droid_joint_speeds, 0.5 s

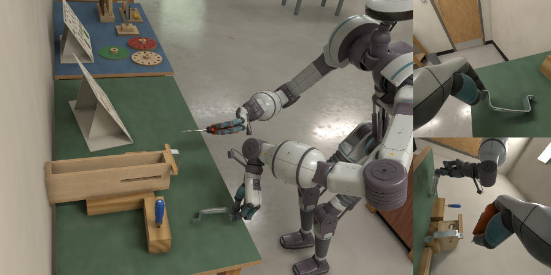R joints 35 29 -36 117 -1 -7 -28, 703 11 998, 98 16 -14, -7 85 52, 36, tips 26 30 154, 32 87 155, 4 86 154. L joints 93 51 -97 106 42 -102 166, 700 346 852, 37 5 -93, 15 -99 1, 0, tips 20 -50 152, 25 -66 154, 9 -54 83. Torso joints 489. Base. Camera 1146 1197 1888, -26 -76 -60, -97 23 13

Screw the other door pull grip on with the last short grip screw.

[0.00, 0.00, 0.00, 0.00, 0.00, 0.00, 0.00, 0.83, 0.000, 0.000, 0.000, 0.000, 0.000, 0.000, 0.000, 0.000, 0.000, 0.02, 0.01, 0.01, 0.02, 0.02, -0.02, -0.01, 1.00, 0.000, 0.000, 0.000, 0.000, 0.000, 0.000, 0.000, -0.004, -0.004, 0.000, 0.000, 0.000, 0.000]
